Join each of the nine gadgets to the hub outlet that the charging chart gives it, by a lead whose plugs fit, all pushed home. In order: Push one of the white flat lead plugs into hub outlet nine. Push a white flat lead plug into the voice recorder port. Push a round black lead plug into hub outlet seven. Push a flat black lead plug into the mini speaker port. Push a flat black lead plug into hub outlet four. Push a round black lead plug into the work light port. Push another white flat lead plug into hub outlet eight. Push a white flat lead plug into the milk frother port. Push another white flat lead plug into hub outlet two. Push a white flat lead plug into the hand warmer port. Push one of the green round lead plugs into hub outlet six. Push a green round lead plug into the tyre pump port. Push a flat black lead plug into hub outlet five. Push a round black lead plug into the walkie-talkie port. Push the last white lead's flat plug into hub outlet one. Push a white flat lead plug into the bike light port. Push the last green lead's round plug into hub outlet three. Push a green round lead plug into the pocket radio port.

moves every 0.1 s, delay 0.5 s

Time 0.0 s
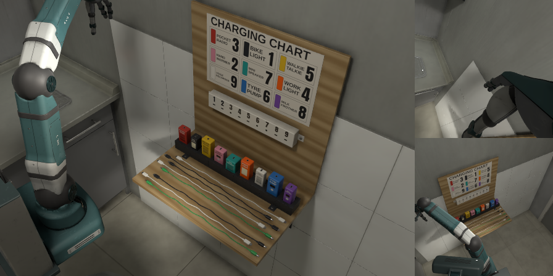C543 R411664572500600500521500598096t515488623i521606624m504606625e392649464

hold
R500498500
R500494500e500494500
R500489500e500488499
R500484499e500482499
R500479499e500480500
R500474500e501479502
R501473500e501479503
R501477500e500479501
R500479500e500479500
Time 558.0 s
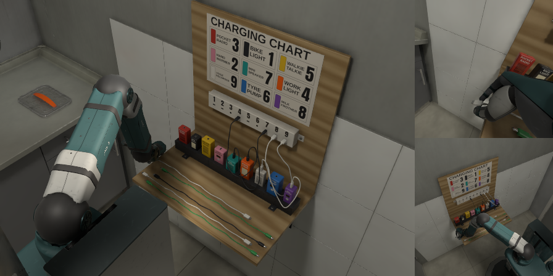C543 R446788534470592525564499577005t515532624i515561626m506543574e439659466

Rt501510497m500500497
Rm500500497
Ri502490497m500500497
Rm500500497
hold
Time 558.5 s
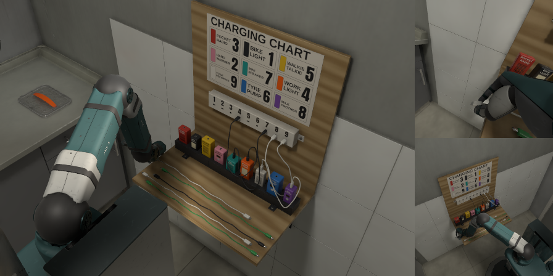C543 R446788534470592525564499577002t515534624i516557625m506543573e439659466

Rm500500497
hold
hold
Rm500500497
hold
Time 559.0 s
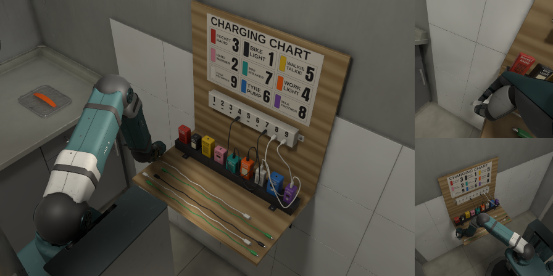C543 R446788534470592525564499577001t515534624i516557626m506544568e439659466

hold
R500495500t502511497i501489496m500501499
R499489500t502512497
R499482500
R500475500499500500500
R502466498497500500500
R505457495496501501500
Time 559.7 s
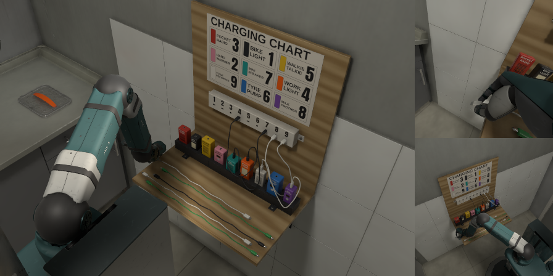C543 R446788534470592525564499577001t515534624i517557626m506544563e439659466

R509448491495502501500
R511443489493502502500
R512441489492503502500
R512441489492503502500
R513441488492503502500
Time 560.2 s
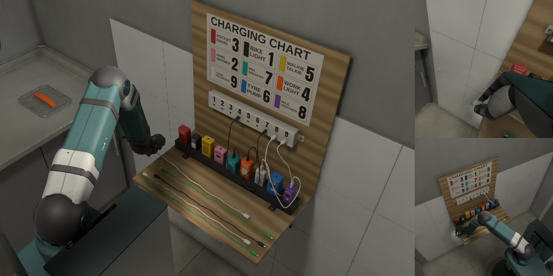C543 R446777534470592524563500577002t516535624i516557626m507545563e438649462

R513441488492503502500
R514441488492503502500
R514441488493503502500
R515442487494504502500
R517442487494504502500
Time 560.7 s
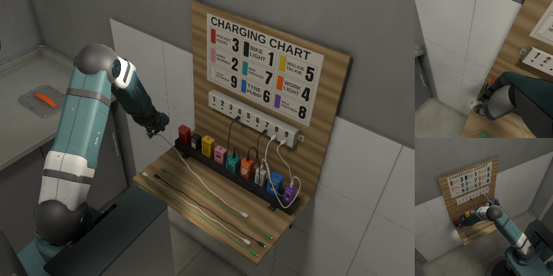C543 R452748528468594515567511573001t516535624i516557626m507545563e438626447

R518442487494504502500
R518442487494504502500
R518442486494504502500
R518442486494504502500
R518443486495504502500
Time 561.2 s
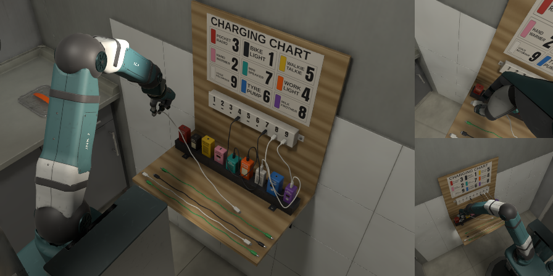C543 R459717521466594506571522567001t516535624i516557626m507545563e436611428

R518443486495504502500
R518442486495504502500
R517443486494504503500
R510448483495504503500
R502457480496502502500
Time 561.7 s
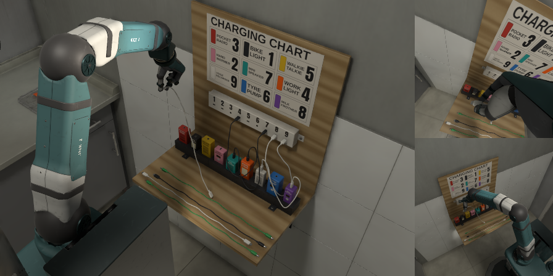C543 R467686514462593500575530559001t516535624i516557626m507545563e434604416

R489471477497500501500
R479486477498498501500
R474496478499497500500
R473499479499496500500
R473500479499496500500
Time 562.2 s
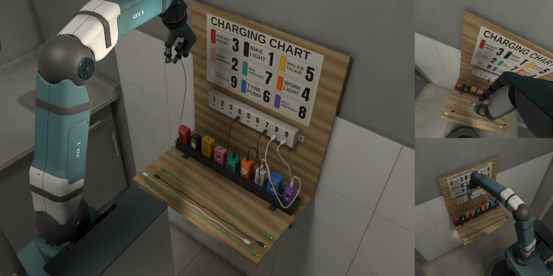C543 R475657506458591495578538550001t516535624i516557626m507545563e435603411

R474500480500496500500
R473500480500496500500
R473500480499496500500
R472500480499495500500
R472503480500495500500
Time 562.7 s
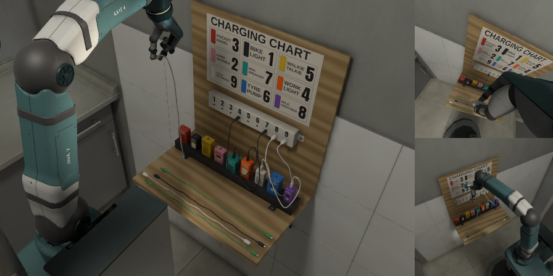C543 R465649493458590491575540552001t516535624i516557626m507545563e428599400

R473514480500495500500
R477527483499495500500
R485541491
R494551498
R499556501500500500500
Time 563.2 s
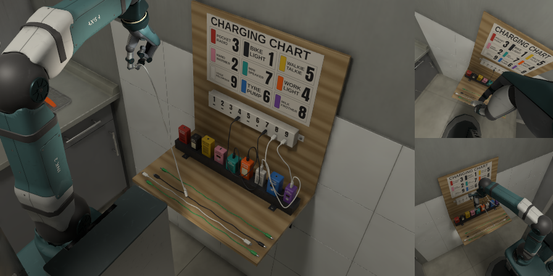C543 R451649482459590488571540558001t516535624i516557626m507545563e422598386

R501556502
R501555501
R502556501
R502556501
R503556501
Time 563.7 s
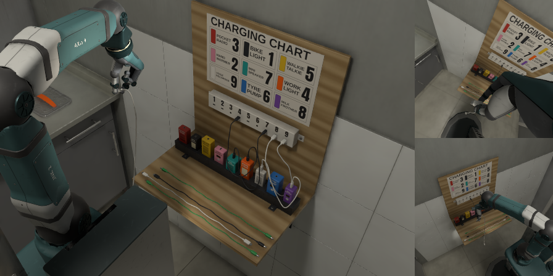C543 R441666475459590485567541562001t516535624i516557626m507545563e419598378

R506556500501501499500
R512553497502502499500
R528540491504504497500
R545526484506506495500
R555515479507507493500
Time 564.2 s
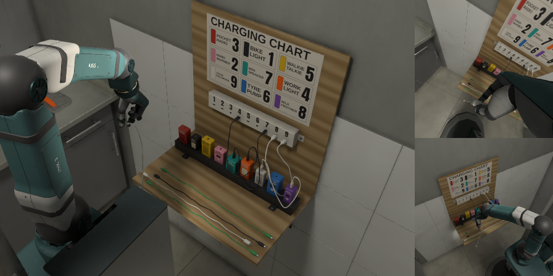C543 R441696476459590485567541562001t516535624i516557626m507545563e422598388

R559509478507508492500
R560506478506508491500
R561506477505507490500
R562507476504506489500
R560506477503506489500
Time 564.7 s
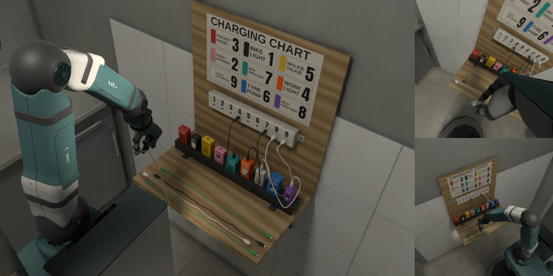C543 R452720473462592491572536560001t516535624i516557626m507545563e428599401

R550505481502504490500
R537503485501503492500
R521501490t500512496
R509500495500501498500
hold
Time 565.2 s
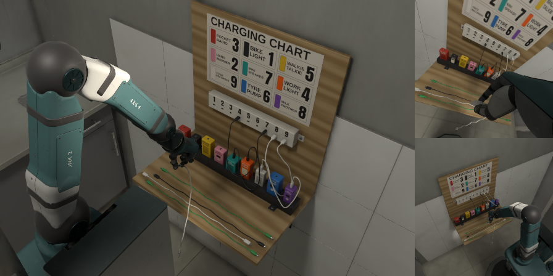C543 R482725463476597504583518553002t516535624i516557626m507545563e436600401

hold
hold
hold
R501499499
hold
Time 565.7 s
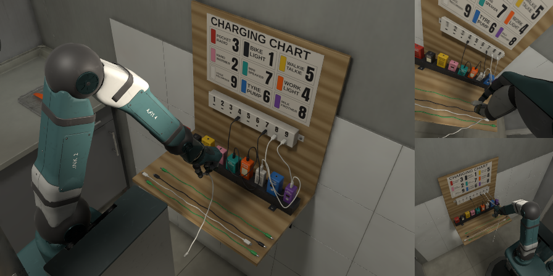C543 R497727457487599508587508549001t515535624i516557626m507545563e441602402

R501500500
hold
hold
hold
hold
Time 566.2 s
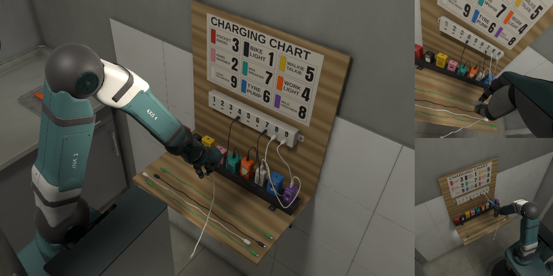C543 R498727457487599508587508549001t515535624i516557626m507545563e441602402

B501500498
B506500494
B513500488
B520500484
B527500480
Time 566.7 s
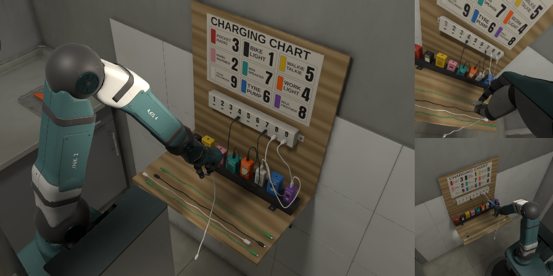C543 R498727457487599508587508549001t515535624i516557626m507545563e442602402

B534500475
B540499468
R499500500 B545499461
B550499457
B556499451
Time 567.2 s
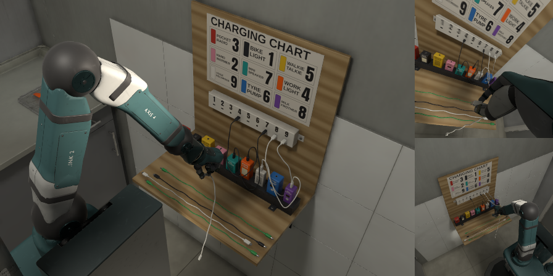C543 R498727457487599508589508545001t515535624i516557626m507545563e439602405

Rt502511496 B560498445
R500500500 B564497439
B567497436
R501500500 B569497434
B571496431
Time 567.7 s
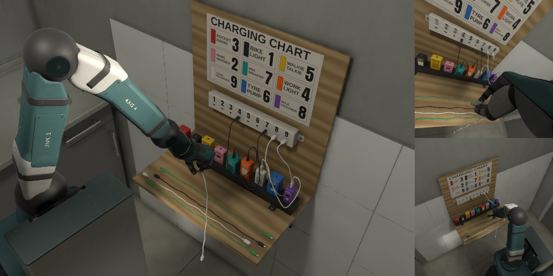C543 R492727461489599510595508532001t515535624i516557626m507545563e426602418

B573496428
B574496429
B574495428
B573495428
B571495431
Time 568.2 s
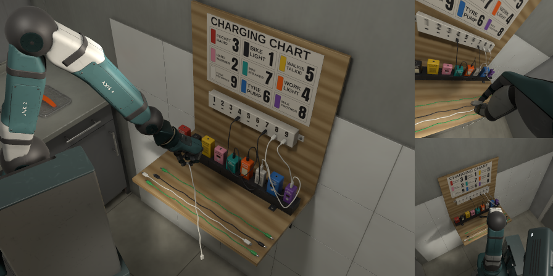C543 R484727469491599512599508509001t515535624i516557626m507545563e410602442

B569496434
B566496437
B563496439
B560496442
B555497448
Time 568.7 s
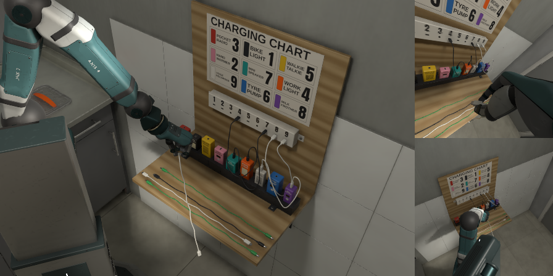C543 R478727480495599514598508483001t515535624i516557626m507545563e399602473

B550497454
B544498458
B539498464
R500500500 B532499471
B526499477
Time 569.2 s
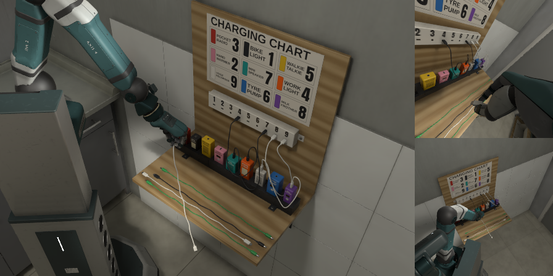C543 R475727490498599515591508460001t515535624i516557626m507545563e397602502

B519499484
R500500499 B512499489
hold
hold
hold
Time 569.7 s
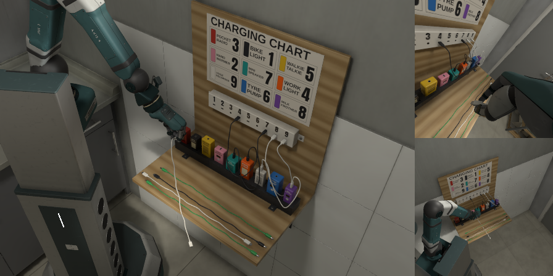C543 R474727497500599515584508447001t515535624i516557626m507545563e399602521

hold
hold
hold
hold
hold
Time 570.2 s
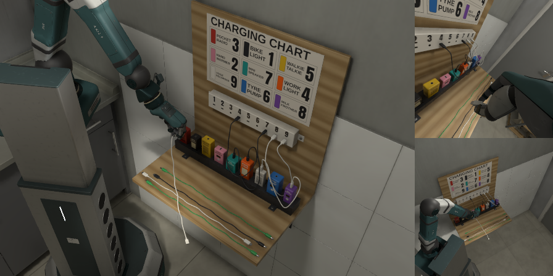C543 R475727500501599515583508444001t515535624i516557626m507545563e400602526

hold
B500500500
hold
R496501495497498498500
R490502487492496495500
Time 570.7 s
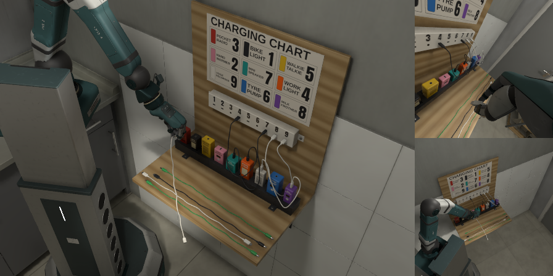C543 R474727499501599515582508444001t515535624i516557626m507545563e400602525

R494502493487492491500
R505502508485487487500
R517503524487485486500
R525502533492487487500
R529501538495488488500
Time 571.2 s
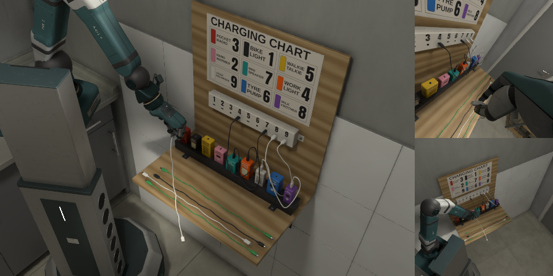C543 R474727498502599513583506444001t515535624i516557626m507545563e400602525

R529501540497488488500
R529502539500491488500
R528502538505495487500
R523504531515502489500
R516506520526510491500
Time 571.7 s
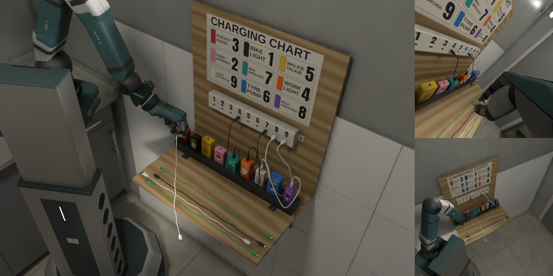C543 R479728503522597494591477464001t515535624i516557626m507545563e405603526

R511507513532515493500
R509507509534517494500
R508508509534517495500
R508509509534516495500
R511508512530513496500
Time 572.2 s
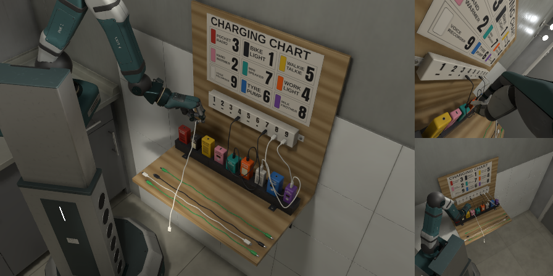C543 R494729522543590503587460472001t515535624i516557626m507545563e419609529

R515506516523508497500
R514504516514503499500
R511501513507500499500
R507500507
R503500503
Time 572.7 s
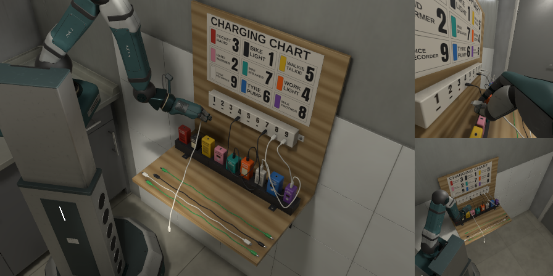C543 R500732529558571539569482429001t515535624i516557626m507545563e429616529

hold
hold
hold
hold
hold
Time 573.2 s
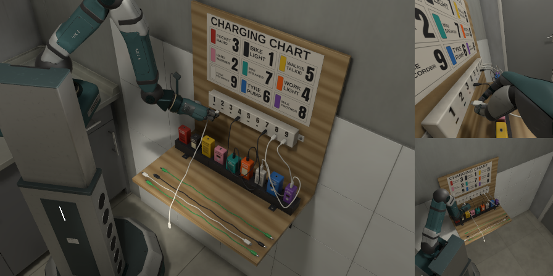C543 R506733536563559550563498422001t515535624i516557626m507545563e434620532

R500500501
hold
hold
hold
hold
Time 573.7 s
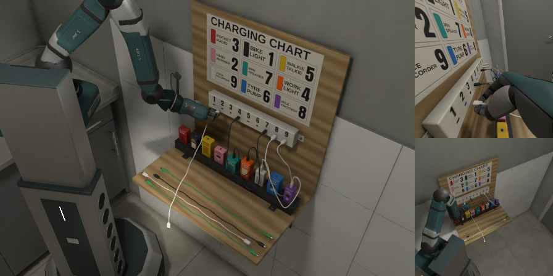C543 R506733536563559550563498423001t515535624i516557626m507545563e434620532

hold
hold
hold
R502500502501500502500t501512496i502487495
R505501504502500504500t502513496i503486494
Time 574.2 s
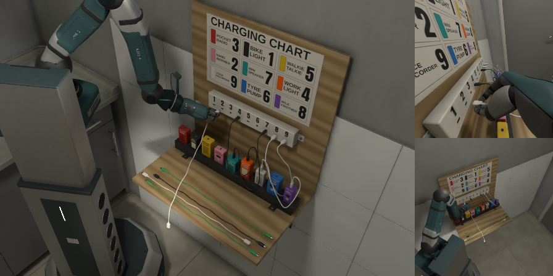C543 R506733536563559550564498423001t515535624i516557626m507545563e434620532

R506501504502500505500
R505501504502500504500
R504501504501500503500
hold
R502500502500500500500
R501500502
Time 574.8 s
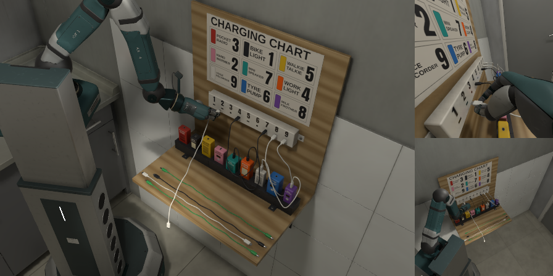C543 R507734537562560551564501423001t515535624i516557625m507545563e433619532

hold
R501500501500500500500
hold
hold
hold
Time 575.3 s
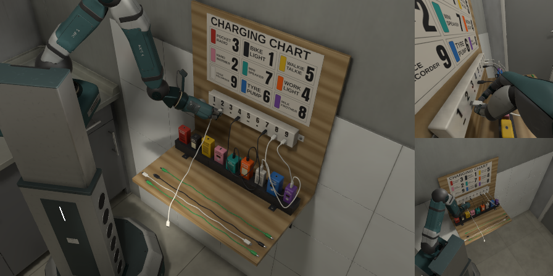C543 R509734539559561553564505423001t516535624i517556625m507545563e433619533

hold
hold
R501500501
R502500502t504520493i502481492
R502500503t504522492i503479491
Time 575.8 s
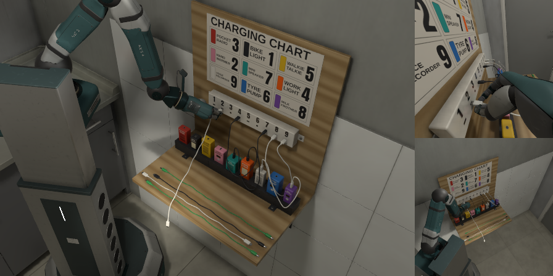C543 R509734539559561553564505423001t515535624i517556625m507545563e433619533

Rt504522491
R502500503500500500500
R503500503
Rt504521492
hold
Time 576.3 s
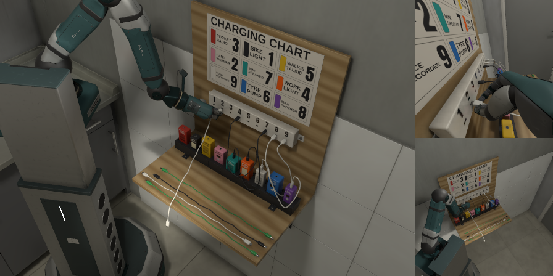C543 R509734539559561553564505423001t515535624i516556625m507545563e433619533

hold
hold
R503499502
R504498502
hold
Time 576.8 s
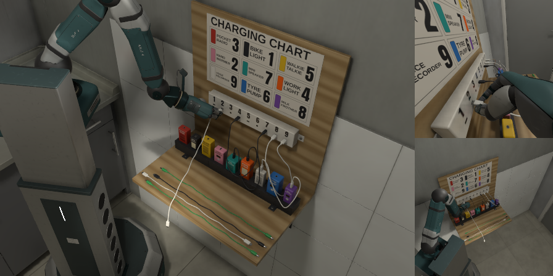C543 R509734539558561553564506423000t515536624i516557625m507545563e432619534

hold
hold
hold
hold
R504499502
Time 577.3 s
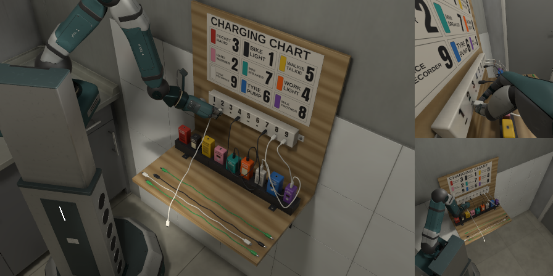C543 R509734539558561553564506423000t515536624i516557625m507545563e432618534

hold
R505499502
hold
R504500503
Rt507521492
hold
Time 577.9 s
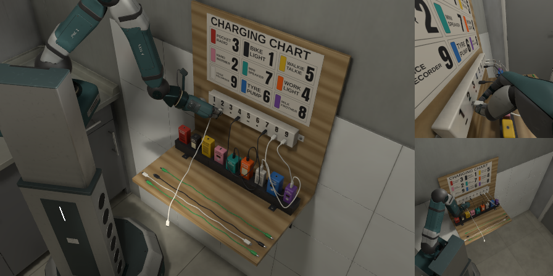C543 R509733539558561553564506423000t514536624i516557625m507545563e432618534

hold
R504499502
hold
hold
hold
